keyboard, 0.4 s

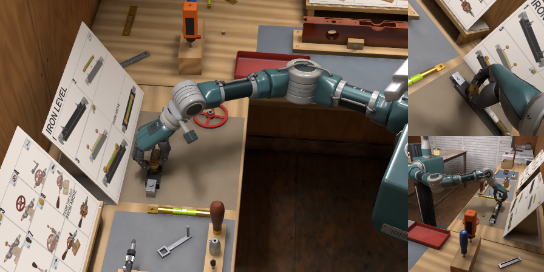R -152 1366 1161, 0 100 1, -97 0 -24, 21, tips 17 29 124, 23 66 125, 6 65 125, -9 40 61, -21 40 56. Base. Camera 1426, -1 74 68, 100 1 0

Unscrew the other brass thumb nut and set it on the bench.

> q20 thumb 1 -8 2 index 1 3 0 middle 0 7 2 ring 0 0 1 little -1 0 1
